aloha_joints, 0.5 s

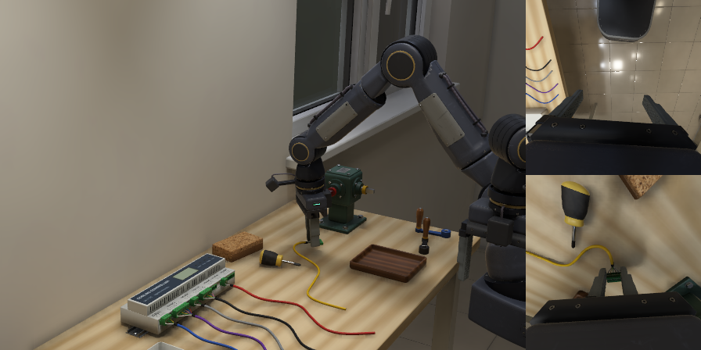R joints 71 22 -14 93 -1 50 139, 101 -631 840, -7 6 -100, -67 -75 0, 25. L joints -45 41 -7 75 -11 78 43, 441 -68 1031, 0 0 -100, 0 100 0, 110. Torso joints 476. Camera 1535 300 1555, -76 -57 -31, -61 79 2
[-0.783, 0.714, -0.116, 1.304, -0.197, 1.357, 0.752, 1.00, 1.248, 0.379, -0.241, 1.628, -0.018, 0.866, 2.434, 0.23, 0.476]

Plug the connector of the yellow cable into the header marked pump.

[-0.783, 0.716, -0.115, 1.302, -0.197, 1.358, 0.752, 1.00, 1.264, 0.192, -0.205, 1.767, -0.120, 0.884, 2.048, 0.00, 0.476]
